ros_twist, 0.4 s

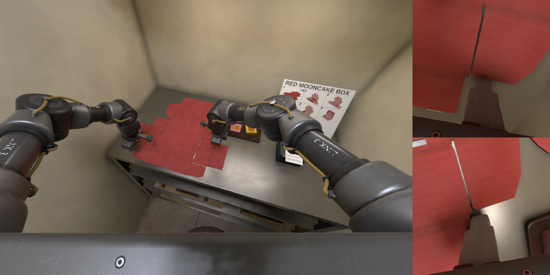R 621 -67 864, 25 -8 -97, 92 -30 26, 0. L 577 382 864, 8 25 -97, -95 31 0, 0. Base. Head 0 54. Camera 124 2 1592, 58 0 -81, 0 -100 0

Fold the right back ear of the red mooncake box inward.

right_twist: {linear: {x: -0.019, y: -0.045, z: 0.002}, angular: {x: 0.00, y: 0.00, z: 0.13}}
right_gripper: {position: 0.000}
left_twist: {linear: {x: -0.078, y: -0.053, z: -0.001}, angular: {x: 0.00, y: 0.00, z: 0.14}}
left_gripper: {position: 0.000}
cmd_vel: {linear: {x: 0.000, y: 0.000}, angular: {z: 0.000}}
head: {pan: 0.00, tilt: 0.00}
